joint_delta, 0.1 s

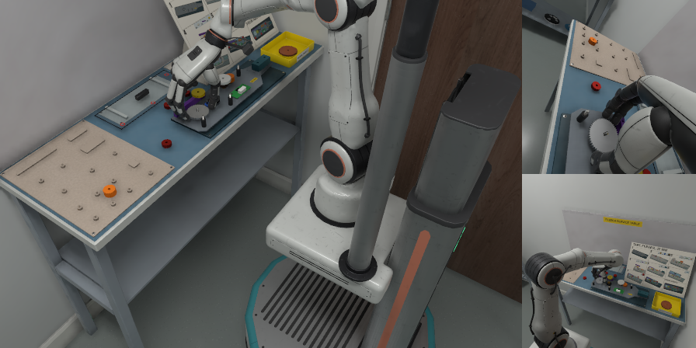R joints 17 7 112 23 73 -123, 542 -1 42, 1 1 -100, 44 90 2, 64, tips 22 23 177, 34 108 178, 9 107 178, -15 61 79, -31 60 72. Torso joints 384. Base. Camera -232 810 872, 40 -59 -70, -83 -56 0

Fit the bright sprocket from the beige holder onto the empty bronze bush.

R499497497497504504501t500500500m500502500r500501500l501500500 B500500500
